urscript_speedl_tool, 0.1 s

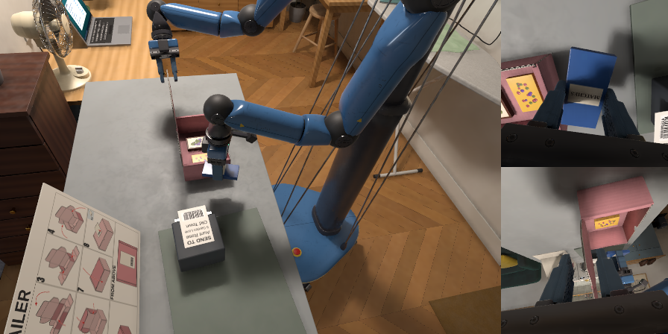R -236 643 932, 19 67 -71, 97 -2 24, 33. L -43 727 608, 0 100 -1, -11 -1 -99, 49. Base. Camera 833, 5 76 65, 100 -7 0

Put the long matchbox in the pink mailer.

speedl(in_tool([0.000, 0.000, 0.000, 0.00, 0.00, 0.00]), a=5) # right
rq_move(165) # right
speedl(in_tool([-0.115, -0.202, 0.005, 0.03, 0.01, -0.61]), a=5) # left
rq_move(138) # left
set_base([0.000, 0.000, 0.00])
